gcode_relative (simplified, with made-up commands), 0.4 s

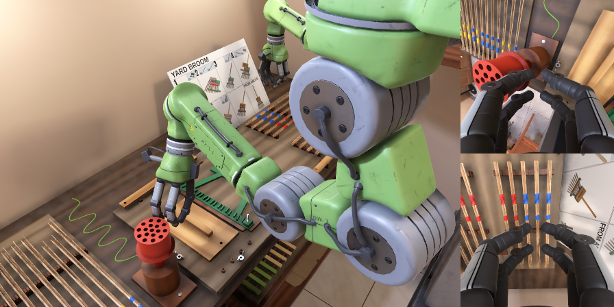R 620 -468 173, 0 0 -100, 100 1 0, 13, tips 18 -15 147, 18 14 147, -18 14 147, -18 -14 147. L 422 227 167, -11 41 -91, 24 -87 -42, 9, tips 18 13 147, 18 -12 147, -18 -12 147, -18 12 147. Base. Camera -34 554 748, 52 -61 -60, -77 -64 -2

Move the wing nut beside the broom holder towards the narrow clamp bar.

T1 G91 G1 X0.1 Y-0.1 Z-37.7 A0.0 B0.0 C0.0 S12.7
T2 G91 G1 X-0.5 Y0.3 Z-38.2 A0.0 B0.0 C0.0 S9.6
